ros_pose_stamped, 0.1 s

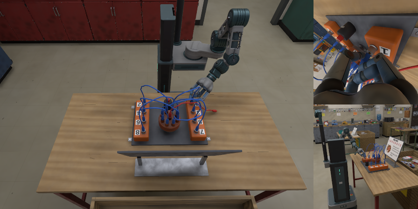R 2 -445 115, -63 -49 -60, 61 -79 -1, 11, tips 0 -15 159, -15 0 130, 0 14 157, 23 0 97. Base. Camera -242 -1184 990, 1 62 -78, 100 -1 0
pose: {position: {x: 0.0016, y: -0.4447, z: 0.1153}, orientation: {x: 0.847, y: 0.291, z: -0.422, w: 0.142}}
gripper: {position: 0.0106}
thumb: {thumb_x: 0.0000, thumb_y: -0.0155, thumb_z: 0.1589}
index: {index_x: -0.0148, index_y: 0.0000, index_z: 0.1301}
middle: {middle_x: 0.0000, middle_y: 0.0141, middle_z: 0.1569}
ring: {ring_x: 0.0225, ring_y: 0.0000, ring_z: 0.0970}
base: {forward: 0.0000, left: 0.0000, turn_left: 0.000}

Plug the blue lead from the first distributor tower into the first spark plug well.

pose: {position: {x: 0.0013, y: -0.4442, z: 0.1047}, orientation: {x: 0.847, y: 0.292, z: -0.421, w: 0.141}}
gripper: {position: 0.0000}
thumb: {thumb_x: 0.0000, thumb_y: 0.0004, thumb_z: 0.1509}
index: {index_x: -0.0172, index_y: 0.0000, index_z: 0.1271}
middle: {middle_x: 0.0000, middle_y: -0.0053, middle_z: 0.1455}
ring: {ring_x: 0.0235, ring_y: 0.0000, ring_z: 0.0994}
